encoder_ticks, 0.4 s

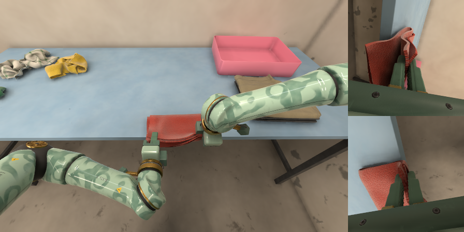R joints 106 30 -116 120 86 -82 31, 465 -114 35, 31 -2 -95, -95 -1 -31, 10. L joints 64 24 -108 123 21 -135 60, 454 68 42, 96 2 -27, 27 -2 96, 7. Torso joints 257. Base. Head 0 50. Camera 178 0 487, 64 0 -77, 0 -100 0
3259,2390,726,3412,3028,1110,2402,10,2774,2317,817,3448,2291,512,2728,7,257,0,0,2048,2047,2616

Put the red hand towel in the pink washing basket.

3258,2390,726,3412,3026,1110,2403,5,2787,2320,830,3456,2365,543,2717,7,257,0,0,2048,2047,2616
